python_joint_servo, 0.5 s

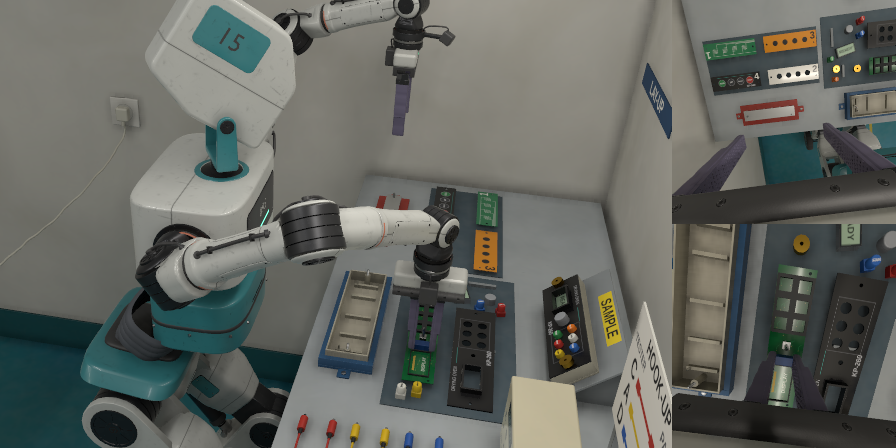R joints 126 18 -127 90 -52 67 -35, 480 -84 31, 0 5 -100, 100 -1 0, 27. L joints -10 136 32 82 136 -109 18, 376 375 292, 0 0 -100, 0 -100 0, 128. Torso joints 195. Base. Camera 461 -1283 955, -11 86 -50, 99 16 5
right.servo_j([2.195, 0.307, -2.212, 1.576, -0.910, 1.178, -0.614])
right.gripper.move(0.027)
left.servo_j([-0.168, 2.379, 0.567, 1.437, 2.365, -1.894, 0.313])
left.gripper.move(0.128)
torso.move(0.195)
base.move(0.000, 0.000, 0.000)

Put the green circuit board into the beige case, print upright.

right.servo_j([2.341, 0.247, -2.232, 1.604, -0.798, 1.194, 0.059])
right.gripper.move(0.021)
left.servo_j([-0.167, 2.379, 0.567, 1.435, 2.365, -1.895, 0.313])
